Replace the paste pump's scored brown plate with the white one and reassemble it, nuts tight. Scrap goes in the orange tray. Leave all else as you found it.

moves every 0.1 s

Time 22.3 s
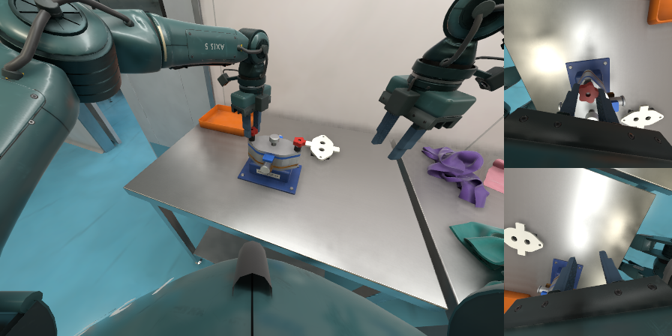C544 R567555323500600500515500401042e618506269 L496573363501600500557500582031e445510309 E500545

L499501501500446502500
L499501501499446502500
L499501501499446501500
L499501501500449501500
L499501500500468501500
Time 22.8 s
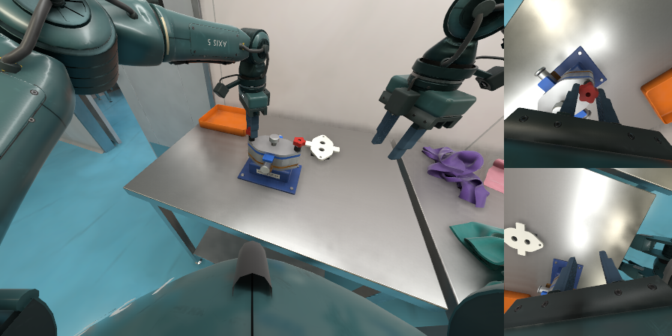C544 R567555323500600500515500401042e618506268 L496573363501600500463500593031e447507307 E500545

hold
L499501500499498501500
hold
hold
L499500500500500500511
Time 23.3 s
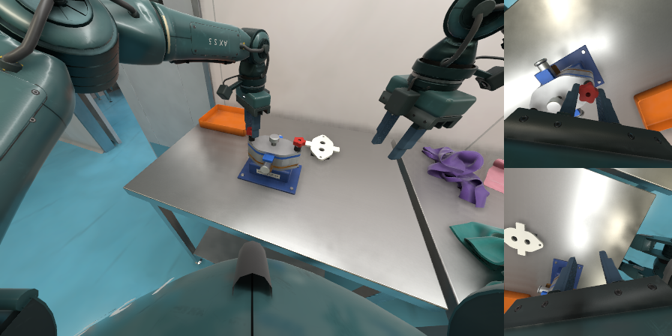C544 R567555323500600500515500401042e618506268 L496573363500600500453501588031e448506307 E500545

L499500500500504500500
L500500500500523500500
L500499500499543500500
L500499500500552500500
L500500500500553500500
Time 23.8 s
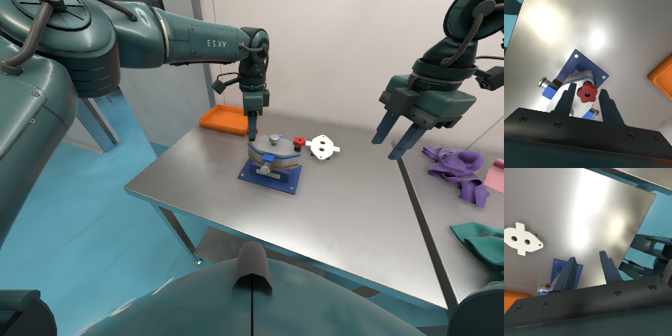C544 R567555323500600500515500401042e618506268 L496573363500600499504501600042e446508308 E500545

L500500500500554500500e498504502
L500500500500555500500
L500500500500554500500
L500501500499554499500
L500500501499554499500
